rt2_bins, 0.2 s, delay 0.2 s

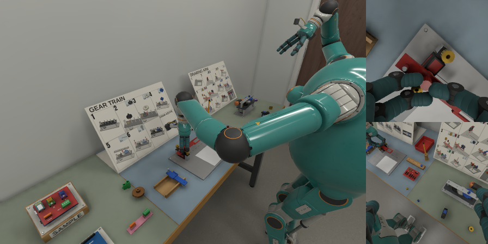R 287 -200 405, 45 44 -78, 61 -79 -9, 126, tips 0 -75 146, 12 74 147, -12 74 147. L 462 398 60, -1 0 -100, 61 -79 0, 0, tips 0 11 129, 12 -13 131, -12 0 127. Base. Camera 30 897 589, 57 -64 -51, -76 -65 -2

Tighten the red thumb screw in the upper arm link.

0 128 128 128 128 128 128 0 128 128 128 128 128 128 128 128 128 128 127 129 128 128 166 254 128 134 131 128 121 131 128 127 128 128 128 128
